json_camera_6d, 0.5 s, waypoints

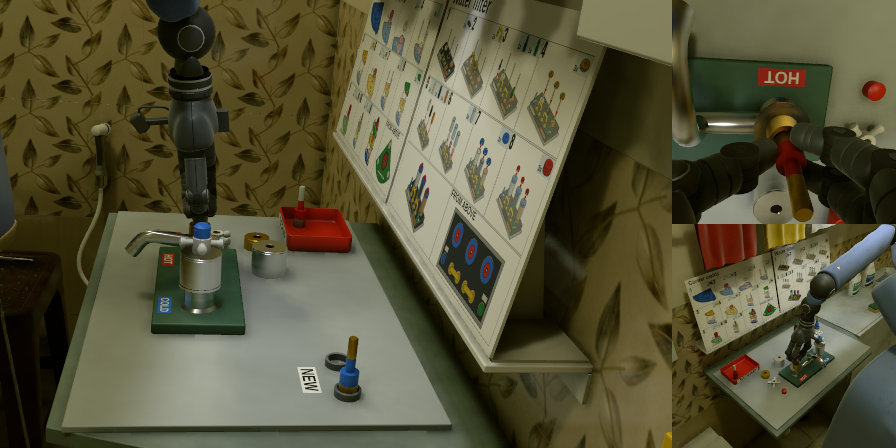R -202 -22 1227, -1 89 45, -15 -45 88, 8, tips 0 -16 175, 15 14 176, -15 16 177. Camera 510, 10 -94 -33
{"arm": {"position": [-0.202, -0.022, 1.227], "rotation": [-0.989, 0.060, -0.136, -0.148, -0.450, 0.881], "gripper": 0.008, "thumb": [0.000, -0.016, 0.175], "index": [0.015, 0.014, 0.176], "middle": [-0.015, 0.016, 0.177]}}

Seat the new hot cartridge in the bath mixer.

{"arm": {"position": [-0.203, -0.017, 1.228], "rotation": [-0.989, 0.061, -0.135, -0.148, -0.448, 0.882], "gripper": 0.000, "thumb": [0.000, -0.008, 0.172], "index": [0.015, 0.009, 0.174], "middle": [-0.015, 0.008, 0.174]}}
